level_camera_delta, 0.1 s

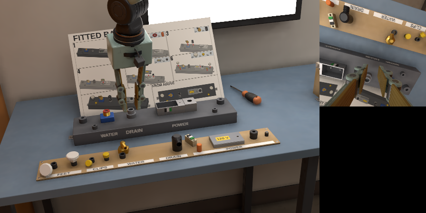R -130 540 1126, -9 97 23, -95 -2 -30, 32. Base. Camera 677, -3 45 89, 100 6 0

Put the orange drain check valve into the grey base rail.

R558500470492504497500 B500500500
